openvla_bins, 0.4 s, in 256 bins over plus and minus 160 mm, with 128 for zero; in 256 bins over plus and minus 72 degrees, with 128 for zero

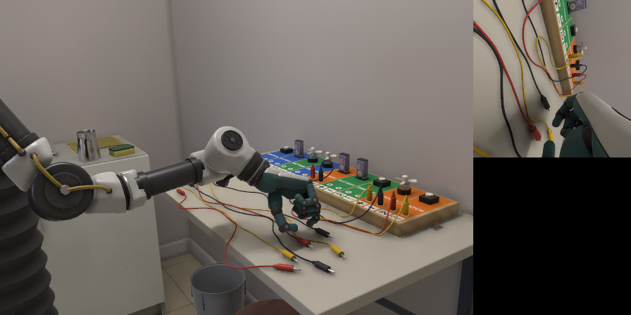R 133 142 819, 35 88 -33, 87 -18 45, 12, tips 18 28 106, 17 66 108, 6 43 74, -10 41 66, -21 39 59. Base. Camera 1261, -5 -96 -28

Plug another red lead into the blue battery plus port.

129 128 128 128 128 128 31 128 128 128 128 128 128 128 128 128 128 128 128 128 128 128 128 128 128
